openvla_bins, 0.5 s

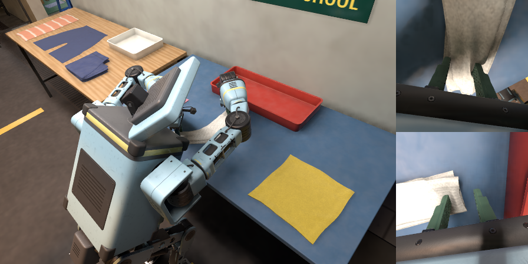R 179 -108 1402, 18 64 74, 64 -65 41, 40. L -92 6 1330, 10 71 70, -15 70 -70, 40. Base. Camera 945, -11 -71 -70

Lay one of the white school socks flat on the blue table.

129 132 61 126 127 132 93 117 99 100 121 84 84 99 128 128 128
